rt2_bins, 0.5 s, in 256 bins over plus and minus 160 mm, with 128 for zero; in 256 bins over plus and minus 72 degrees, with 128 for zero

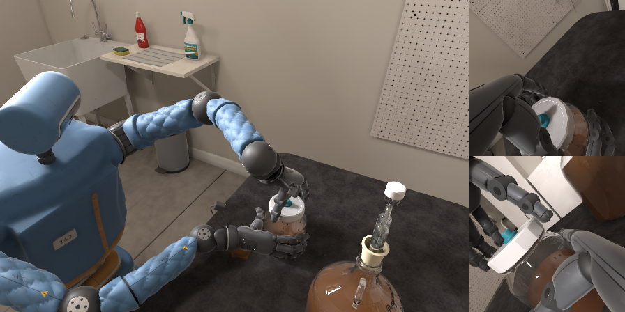R 690 278 77, 21 96 -17, 98 -22 -2, 96, tips 17 -31 110, 31 124 111, 6 125 113, -20 125 110. L 705 270 156, 0 -1 -100, -23 -97 1, 96, tips 17 13 122, 29 -107 123, 6 -108 124, -18 -108 120. Camera 901 -296 722, -44 69 -57, 85 52 -2

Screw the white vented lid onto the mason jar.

0 128 128 128 128 128 128 0 128 132 132 128 129 128 128 121 134 128 121 133 128 128 128 128 128 128 0 128 128 128 128 128 128 128 128 128 128 128 128
